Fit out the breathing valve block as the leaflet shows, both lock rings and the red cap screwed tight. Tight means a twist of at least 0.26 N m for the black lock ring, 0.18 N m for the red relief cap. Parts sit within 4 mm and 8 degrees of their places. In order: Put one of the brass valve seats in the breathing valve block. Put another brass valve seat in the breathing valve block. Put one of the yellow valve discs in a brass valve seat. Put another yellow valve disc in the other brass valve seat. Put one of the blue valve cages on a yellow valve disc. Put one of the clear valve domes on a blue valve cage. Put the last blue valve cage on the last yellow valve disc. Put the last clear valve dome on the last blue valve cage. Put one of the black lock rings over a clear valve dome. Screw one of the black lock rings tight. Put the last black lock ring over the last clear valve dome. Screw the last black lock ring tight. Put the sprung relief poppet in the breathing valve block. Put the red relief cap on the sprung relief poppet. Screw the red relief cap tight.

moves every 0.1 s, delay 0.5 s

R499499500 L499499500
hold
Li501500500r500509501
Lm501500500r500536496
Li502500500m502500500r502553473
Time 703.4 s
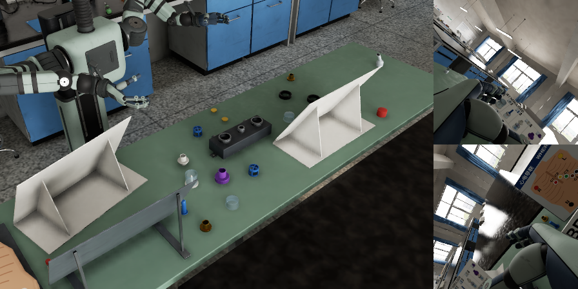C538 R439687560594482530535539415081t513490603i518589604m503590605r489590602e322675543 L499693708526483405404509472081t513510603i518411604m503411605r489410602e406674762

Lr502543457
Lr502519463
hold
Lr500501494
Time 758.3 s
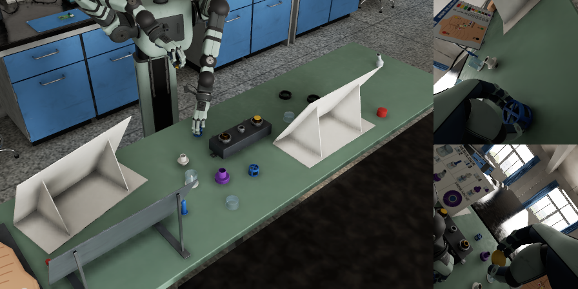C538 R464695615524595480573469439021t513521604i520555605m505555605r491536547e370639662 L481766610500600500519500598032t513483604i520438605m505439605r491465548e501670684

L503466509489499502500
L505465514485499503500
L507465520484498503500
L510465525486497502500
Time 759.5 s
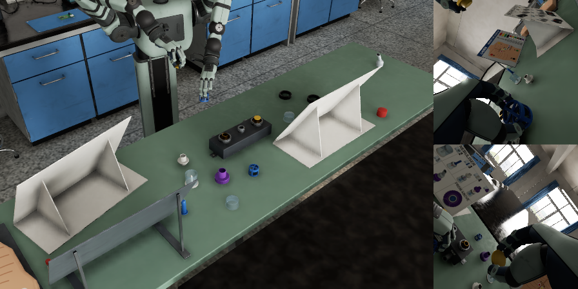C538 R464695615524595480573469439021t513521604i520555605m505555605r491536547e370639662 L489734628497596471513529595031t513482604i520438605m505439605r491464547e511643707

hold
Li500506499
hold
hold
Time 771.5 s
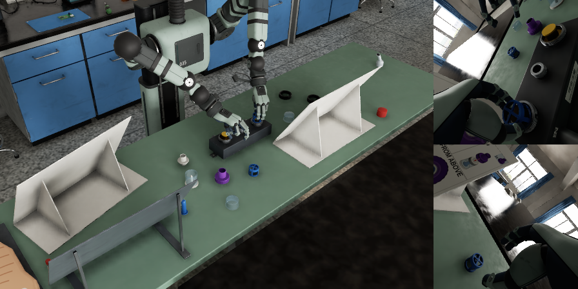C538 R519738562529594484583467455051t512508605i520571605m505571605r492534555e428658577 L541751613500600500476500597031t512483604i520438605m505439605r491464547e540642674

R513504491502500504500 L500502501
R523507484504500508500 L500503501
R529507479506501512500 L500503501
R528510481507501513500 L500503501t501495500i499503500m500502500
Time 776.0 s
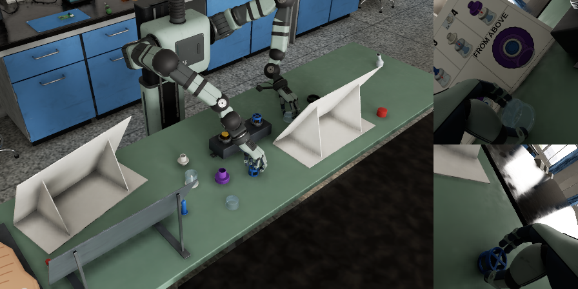C538 R534764550500600500587500451037t512514605i520563605m505563605r492534555e457674578 L577767636515597479442526578043t512488604i520433605m505433605r491466556e568664696

Rt501515497i499492499m500492498r500500498 Lr500500498
Rr500500498 Lr500500498
Rr500500498 Lt502491499i500507499m500504499r500500498
R499499500r500500498 L499499500r500500498
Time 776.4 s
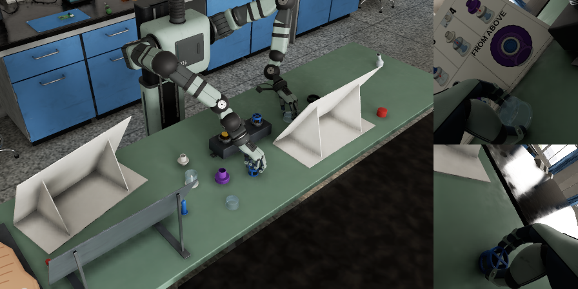C538 R534764550500600500587500451032t512516605i520560605m505561605r492534555e457675578 L577768637515597479442526578040t512486604i520433605m505434605r491466553e569665696

R499493500 L499493500r500499498
R498485501r500501498 L499487500i499506499r500499498
R497475502499502498500 L499481500
R496469504498504496500 L498476498499501500500
R493466508495505493500r500501498 L498469490498504499500t500489499r500499499
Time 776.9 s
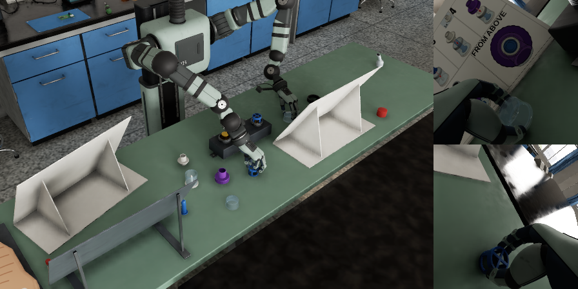C538 R534764550500600500587500451031t512516604i520560605m505560605r492534551e457675578 L577768636515597479442526578040t512487604i520434605m505435605r491466550e569665696

R489466512493507489500 L499465482498506498500
R486469515492508487500 L497468475498506498500
R485473518491508488500 L495475471498506498500
R482475523492510491500 L495489476498504499500
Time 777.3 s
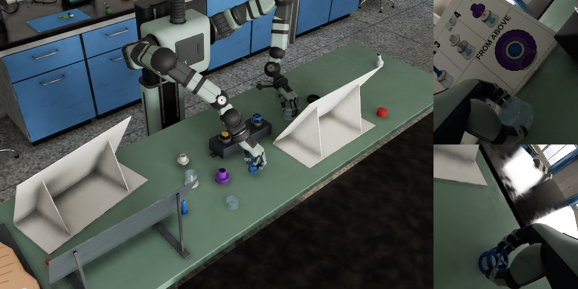C538 R534757550501600499586498449031t512516604i520560606m505560605r492535549e453669579 L577762636515597479443526578040t513487605i520434605m505435605r491465548e565658698

R480476528495512494500e497479514 L496502485499502500500
R479479530500512500500 L499504494
R479483529506511506500
R479488527510511509500 L499499501
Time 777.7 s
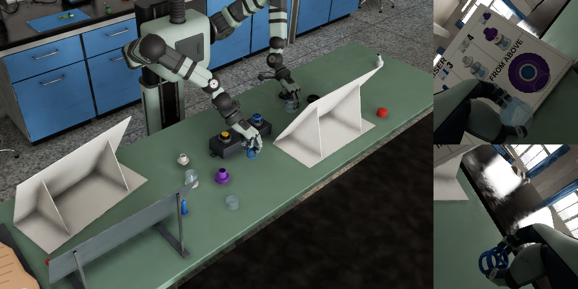C538 R531744555515598489580481443031t512516604i520560606m505560605r492536547e446660580 L577750629515596475449529581040t512487605i520434605m505435605r491464547e560650698

R479493526512510510500
R478499528512509510500
R478505529511508509500
R484513521507506506500
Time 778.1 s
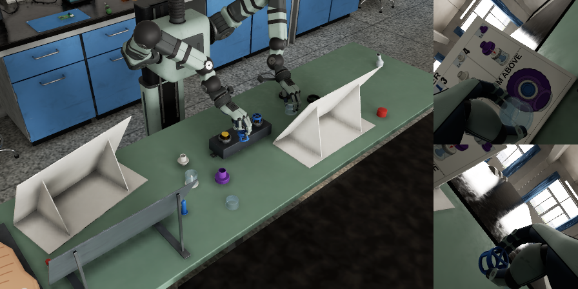C538 R522734566521596479567470432031t512516604i520560606m505560605r492536547e443650586 L575748621515595473452531582040t512487605i520434605m505435605r491464547e558650693

R491518511503504503500
R496513505
R498504501501500500500
hold
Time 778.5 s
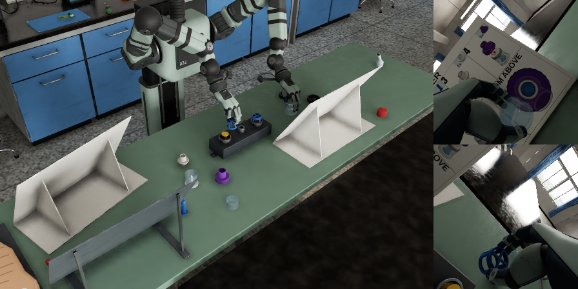C538 R513731578506600493559491420031t512516604i520560606m505560605r492536547e443643594 L575748621515595473452531582040t512487605i520434605m505435605r491464547e558650693

hold
hold
hold
R500508501
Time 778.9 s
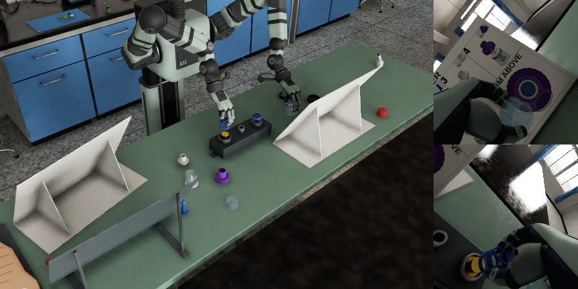C538 R508737585500600500554500416031t512516604i520560606m505560605r492536547e447644595 L575748621515595473452531582040t512487605i520434605m505435605r491464547e558650693

R500516501 Lt501489498m500503500
R500516500e511512493
R500513500
R499509500
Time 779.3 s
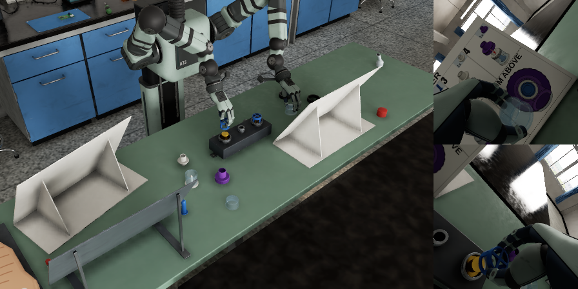C538 R508737585500600500554501416031t512516604i520560606m505560605r492536547e446644595 L575748621515595473452531582040t512487605i520434605m505435605r491464547e558650693

R499506501
R499507501
R499508501
R499507500
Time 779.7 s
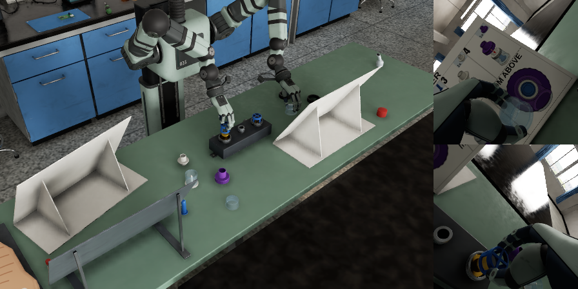C538 R509742585499600500554501416031t512516604i520560606m505560605r492536547e450647593 L575748621515595473452531582040t512487605i520434605m505435605r491464547e558650693

R498505500
R498503500
hold
hold
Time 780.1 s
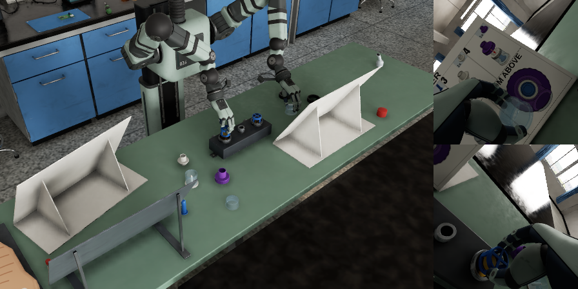C538 R509746585500600500554501416031t512516604i520560606m505560605r492536547e452649592 L575748621515595473452531582040t512487604i520434605m505435605r491464547e558650693

hold
R499501501 L487495498500505500500
R499502501 L475491495500510500500
R498502500 L471488494501513500500
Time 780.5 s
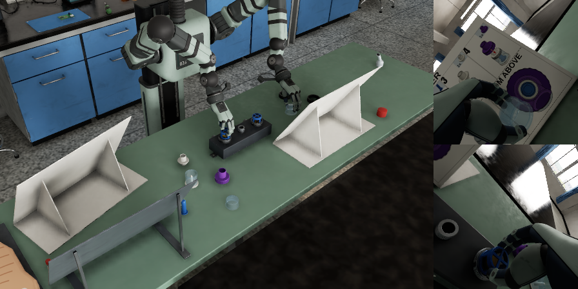C538 R509749585500600501554501416031t512516604i520560606m505560605r492536547e453650591 L575748621515595473452531582040t512487604i520434605m505435605r491464547e558650693

R499502500t501511498i499494498m500494498 L471486493501516500500
R499502501t500504500i500498500m500498500 L472485493501518500500
R500501501t500499500i500501500m500501500 L474486494501518500500
L474487495501518500500
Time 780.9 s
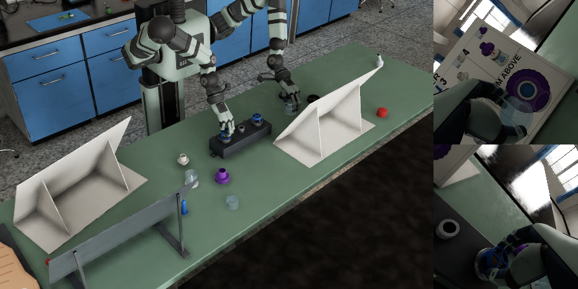C538 R509749585500600500554501416031t512516604i520560606m505560605r492536547e454651591 L573748621514595473455531584040t512487604i520434605m505435605r491464547e558650693

Ri500501500m500501500 L473488494501517500500
R499493500t501500500i500501500m500501500 L470490493501517500500
R499486499t500497500i500503500m500503500 L469494492502517500500
R498480495498500499500t501493500i500508500m500507500r500499502 L476504494502513500500
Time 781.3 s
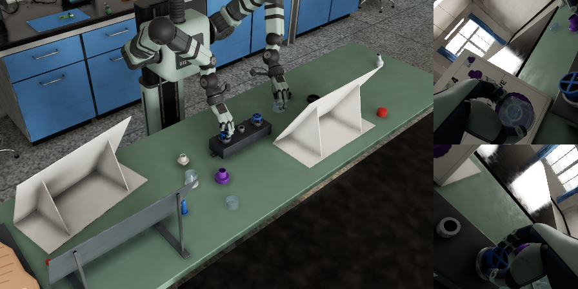C538 R509750585500600501554501416032t512515605i520560606m505560606r492536547e454651591 L560741617507596471479529593040t512487604i520434605m505435605r491464547e555646696

R498478489496500497500t500499500i500502500m500501500r500499504 L484513497501508500500
R500482477492500495500t501498500i500503500m500503500r500498505 L492510499
R501487466488499492500t500496500i500504500m500505500r500499505
R500492461486498491500t500492500i500508500m500509500r500499504
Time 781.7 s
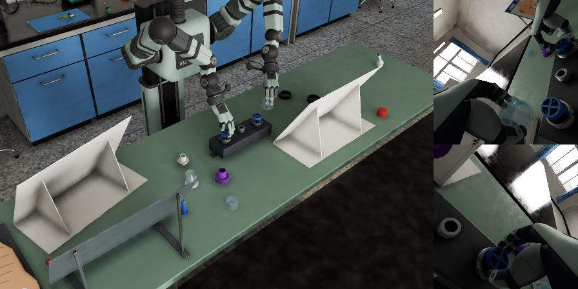C538 R509749585500600501554501416035t512514605i520561606m505562606r492536547e454651591 L549737614500596472501528596040t512487604i520434605m505435605r491464547e554644697

R500497459486499491500i500508500r500500503e490513483
R501500456489499493500t500497500e486517479
R501501454493498495500e481516479
R501501452496498497500e480516480
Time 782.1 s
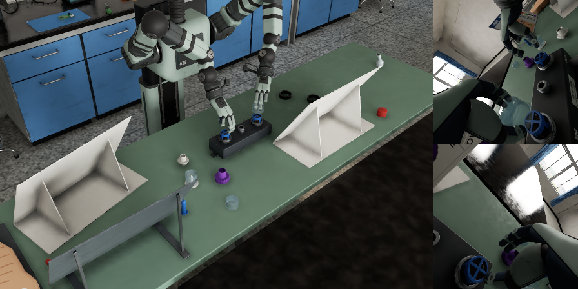C538 R509741579504600494554493416042t512511605i520566606m505566606r492534551e448647592 L541741613496597474514526595040t512487604i520434605m505435605r491464547e555646692

R501502452498498498500
R502504452 L499500501
R503505453500498500500
R503507453502498502500
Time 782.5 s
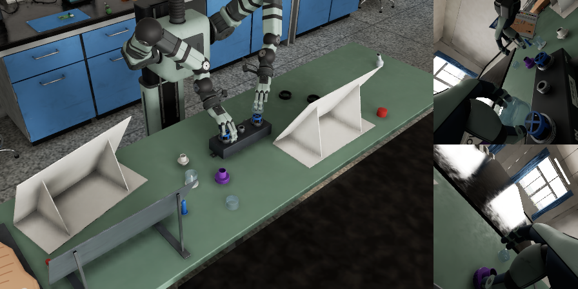C538 R510739559516595475553470421058t512504605i520575606m505574606r492534555e443651585 L541741613496597474514526595040t512487604i520434605m505435605r491464547e554646692

R502510453504499503500
R502515457505499503500
R502521463504499502500
R501524477
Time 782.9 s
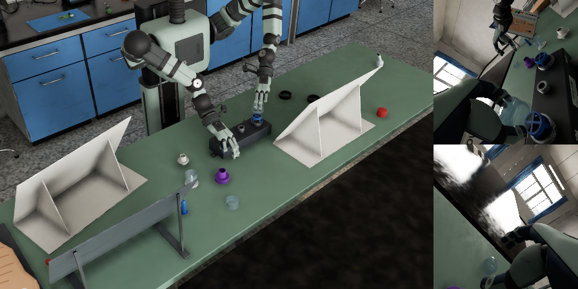C538 R512740535520594472554466423059t512504605i520575606m505574606r492534555e435660577 L541741613496597474514526595040t512487604i520434605m505435605r491464547e555646692

R500522490500499500500
R500512498
hold
hold
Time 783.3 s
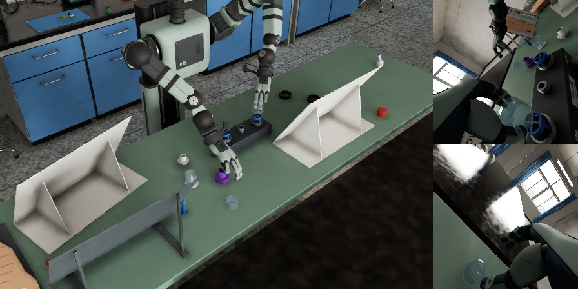C538 R513745517516596478557472423059t512504605i520575606m505574606r492534555e438667574 L541741613496597474514526595040t512487604i520434605m505435605r491464547e555646692

hold
hold
hold
hold
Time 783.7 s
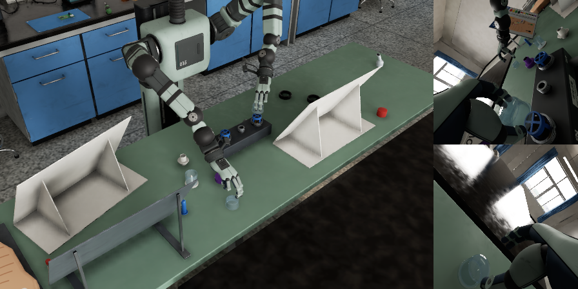C538 R513755510516597480558474423059t512504605i520575606m505574606r492534555e441675571 L541741612496597474514526595040t512487604i520434605m505435605r491464547e555646692

R500499502 L500500502
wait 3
R499506500 L498506500
R500512500 L497512499
R500516500 L498512499
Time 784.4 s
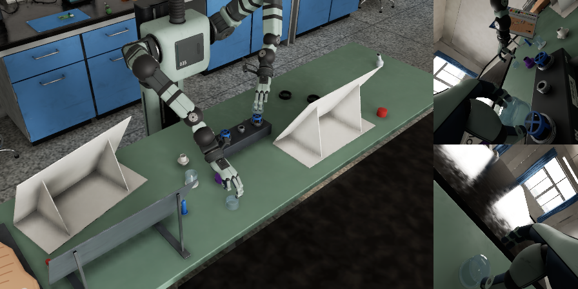C538 R513754510516597479558474423059t512504605i520575606m505574606r492534555e441675571 L541741613496597474514526595040t512487604i520434605m505435605r491464547e555646692

R500517500m500498500 L499509499
R499516501t500504500i500497500m500495500 L499507500
R499514501t500508500i500493500m500492500 L500505501
R499510501t500510500i500490500m500490500 L500504501
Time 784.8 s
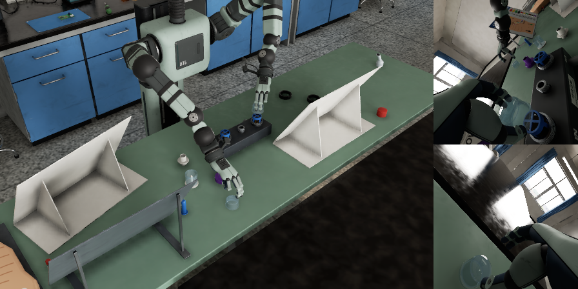C538 R513756510516597480558474423059t512504605i520575606m505574606r492534555e442677571 L541743613496597474514526595040t512487604i520434605m505435605r491464547e556648690

R499506501t500510500i500490500m500495500 L500504501
R500503501t500505500i500495500m500494500 L499503501
Rt500499499i500499499m500498499
Rt501505499i499497499m500496498
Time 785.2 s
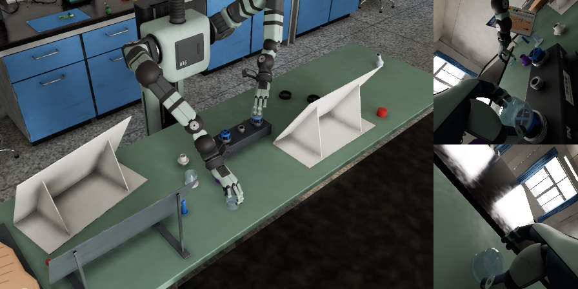C538 R514764510516597480558474423054t512506605i520574606m505571606r492534555e444682570 L541747612496597474514526595040t512487604i520434605m505435605r491464547e557651688

R499501501t501511498i499494499m500494498r500500497
Rt502515498i499493499m500493498
hold
Ri499492499m500492498r500500498
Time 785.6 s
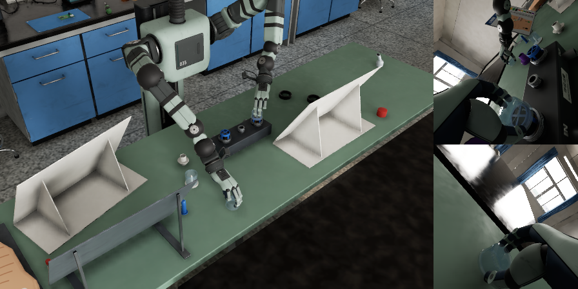C538 R514766510516597479558474423041t512512605i520566606m505565606r492534555e444683570 L541748612496597474514526595040t512487604i520434605m505435605r491464547e558652687

Rt501514498r500500498 L500499501
R499499501r500500498
R499493501 L500502501
R499484501r500501498 L499504501
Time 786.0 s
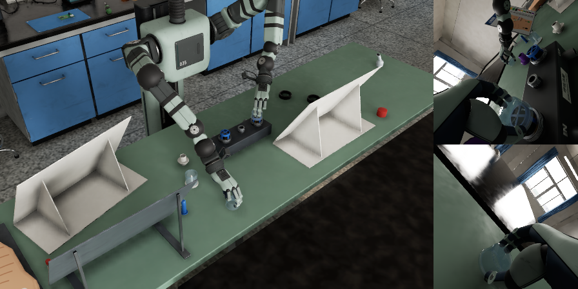C538 R514766510516597480558474423040t512512604i520565605m505565605r492534553e445683570 L541749612496597474514526595040t512487604i520434605m505435605r491464547e558652687

R499473504499498499500 L499505501
R499464509498494498500e484479501 L499505501
R497460519496490497500m500493499r500501498e474475502 L499504501
R496460530495487496500 L499503501t501492499i499505499m501503499
R496464538496484496500 L499502501t500497500i500502500m500501500
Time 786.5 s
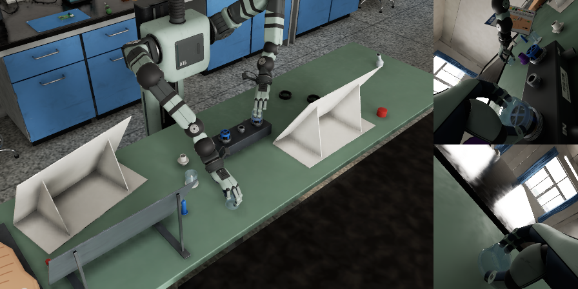C538 R514765510516597480558474423039t512512604i520564605m505564605r492534550e444682570 L541749612496597474514526595040t512487604i520434605m505435605r491464547e558652687

R496470543498482497500 L500501501t500501500i500499500m500499500
R496477544500482498500
R496482544501482500500 L500499501t500501500i500499500m500499500
R496485544501481502500 L500493501t500501500m500499500
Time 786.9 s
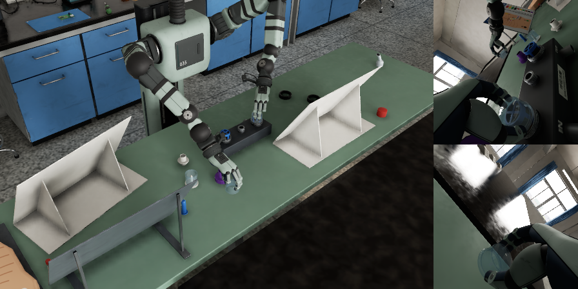C538 R513749516522595477565469431039t512512604i520564605m505564605r492535548e436672571 L541752612496597474514526595040t512487604i520434605m505435605r491464547e559654686

R496487545501481502500 L501486501t500503500i500497500m500497500
R496490547501481502500 L506480503500498500500t500506500i500494500m500493500r500501502e495487513
R496492548501482502500 L513478506500494500500t500501500i500499500m500498500r500501504e494486518
R497494549501482503500 L526483512500489500500t500503500i500498500m500497500r500501504e496489521
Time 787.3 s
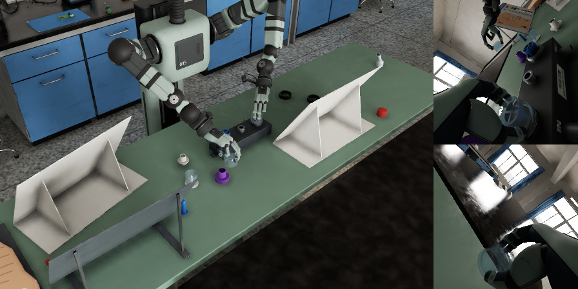C538 R512737534531593481580464452039t512512604i520564605m505564605r492536547e423662574 L541752612496597474514526595043t512488604i520432605m505434605r491464547e560655686

R497497551501483504500 L536490517500484500500t500505500i499495500m500495500r500501505e500494523
R497503552501484504500e502495503 L540495521499483500500t500509500i500491500m500491500r500501504
R497510549501486504500e506499500 L539497523497483500500t500508500m500492500r500500503
R498516534500491502500 L537497525497482499500i500496500r500500502
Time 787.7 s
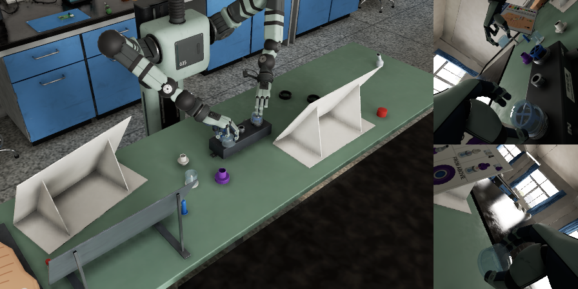C538 R510732555532594491591467476039t512512604i520564605m505564605r492536547e415657578 L543745613497597474512526596051t512492605i520428605m505429605r491465548e558651689

R498520518500495501500 L536498526499482499500
R498514507 L535499527500483499500
R498505501500499500500 L534499528500483500500
L533500530500482500500
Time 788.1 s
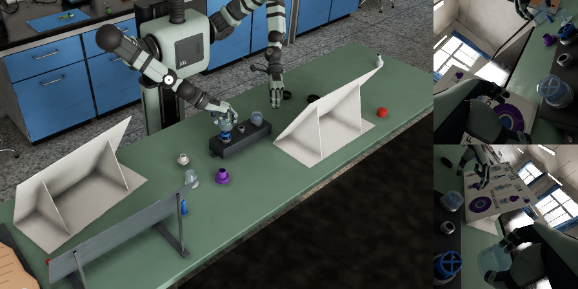C538 R508733580527596500596473502039t512512604i520564605m505564605r492536547e414653580 L561741622504596472486528595067t512500605i520421605m505421606r492466554e558648703

L533501532500482499500
L531502533500482500500
L530503532500482500500
L528503531501483500500
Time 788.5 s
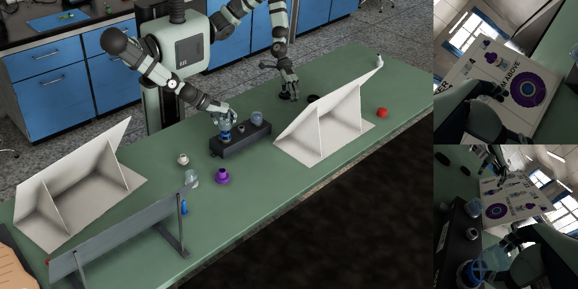C538 R508739584526597501596474507039t512512604i520564605m505564605r492536547e417655579 L575741632511596473464529589071t512502605i520419605m505419606r492466555e558648711

L526504531503484502500
L523505528505484505500
L520506526506485507500
L518507524506487509500
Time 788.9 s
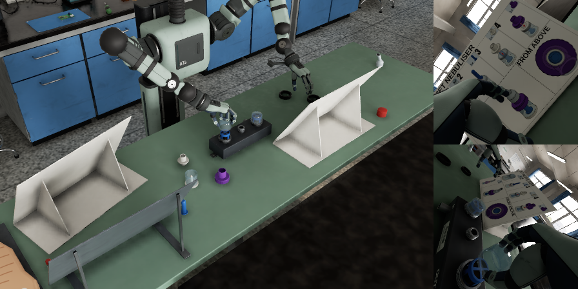C538 R508739584526597501596474507039t512512604i520564605m505564605r492536547e417655578 L590742646518596477441529575071t512502605i520419605m505419606r492466555e557647718

L517509523506487510500
L516514523506487510500
L514518521505487509500
L508520514503489506500
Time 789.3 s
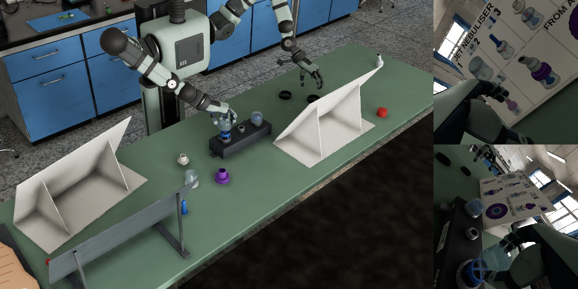C538 R508739584526597501596474507039t512512604i520564605m505564605r492536547e417655578 L601744659517598486423522560071t512502605i520419605m505419605r492466555e555646718

L503520507502493503500
R499499501 L501512502501496501500
L499503501
hold
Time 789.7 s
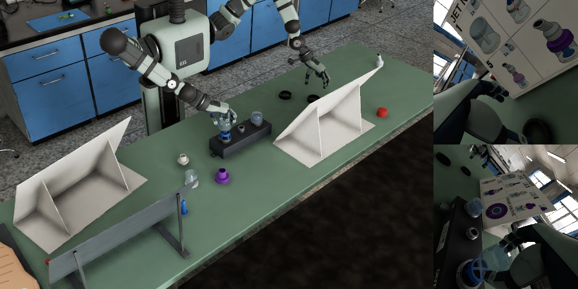C538 R508739584526597501596474507039t512512604i520564605m505564605r492536547e417655578 L609750670504600497410505544071t512502605i520419605m505419605r492466555e555645714

hold
hold
hold
R499500500
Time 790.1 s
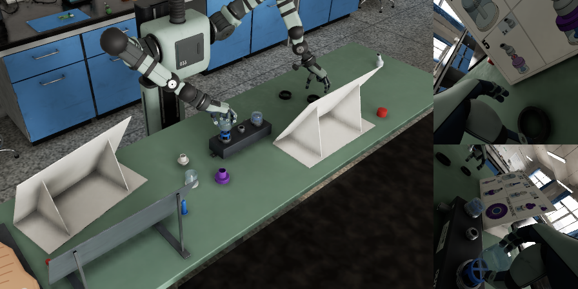C538 R508739584526597501596474507039t512512604i520564605m505564605r492536547e417655578 L611757673500600500406500535071t512502605i520419605m505419605r492466555e560649710

R499500500
R499500500
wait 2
R498507500 L498507502
R497514501t500515498i500493499r500501500 L497514503e509511502
R498512501 L497517503
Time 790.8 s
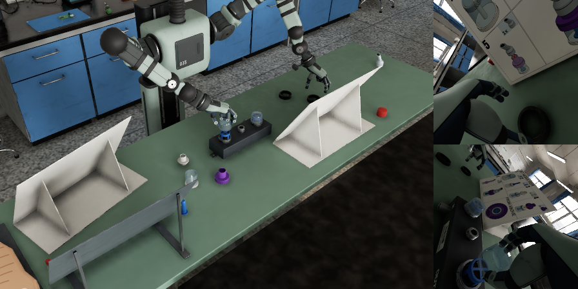C538 R508739584526597501596474507039t512512604i520564605m505564605r492536547e417655578 L611756673500600500406500535071t512502605i520419605m505419605r492466555e560649710

R499508501 L497518503t500499500i500502500m500501500
R499506500 L498518502t500495500i500505500m500505500
R499506500 L499516501t500492500i500508500m500508500
L499512500t500490500i500510500m500510500
L499507500t500490500i500505500m500505500
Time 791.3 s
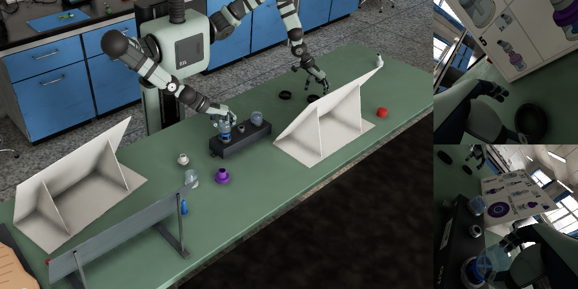C538 R508742584526597501596474507039t512512604i520564605m505564605r492536547e418657577 L610760673500600500406500535071t512502605i520419605m505419605r492466555e561652710

Lt500501500i499500500m500505500
L498501501t501498500i500502500m500501500
L499501501t501492500i500505500m500504499r500500499
Lt501485499i500507500m500506499r500500497
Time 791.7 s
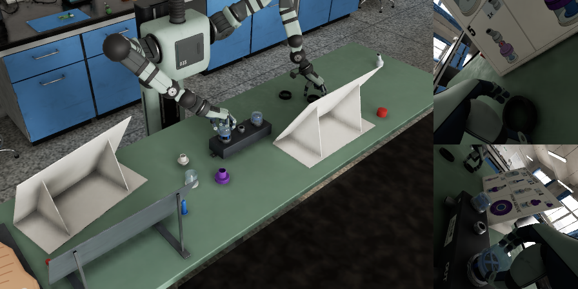C538 R508746584526597502596474507039t512512604i521564605m505564605r492537547e419659576 L610768674500600500406500535061t512498605i520424605m505424606r492466555e565657709

Lt501485499i499507500m500506499
Lt501484499i499508500m500507499r500500498
Lr500500498
Rt502515498m500492498 Lr500500498
